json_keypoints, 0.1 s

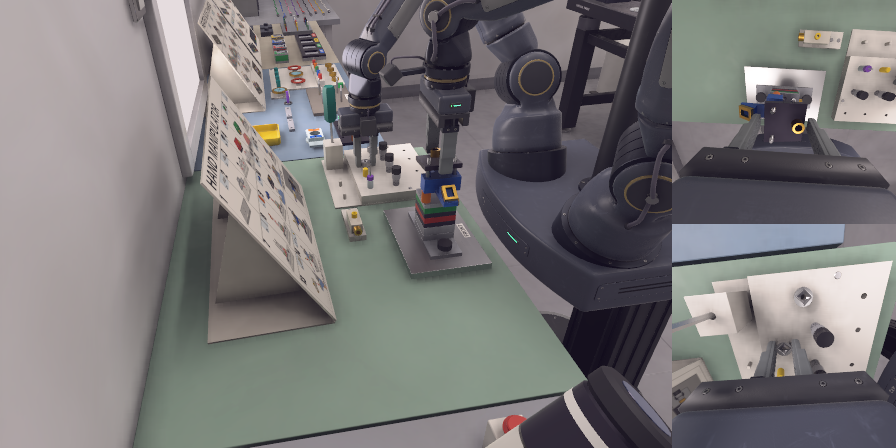R 400 -223 819, 0 0 -100, -100 0 0, 21. L 329 47 953, 0 0 -100, -3 -100 0, 66. Base. Camera 587 753 1323, -10 -82 -56, -99 14 -4
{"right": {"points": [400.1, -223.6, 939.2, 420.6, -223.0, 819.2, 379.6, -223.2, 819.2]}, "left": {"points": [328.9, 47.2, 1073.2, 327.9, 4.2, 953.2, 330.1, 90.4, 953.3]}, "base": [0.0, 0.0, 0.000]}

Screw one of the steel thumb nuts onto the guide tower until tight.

{"right": {"points": [400.5, -223.7, 942.0, 410.7, -223.0, 822.0, 390.5, -223.1, 822.0]}, "left": {"points": [329.2, 47.0, 1078.5, 328.0, 3.8, 958.6, 330.3, 90.0, 958.5]}}
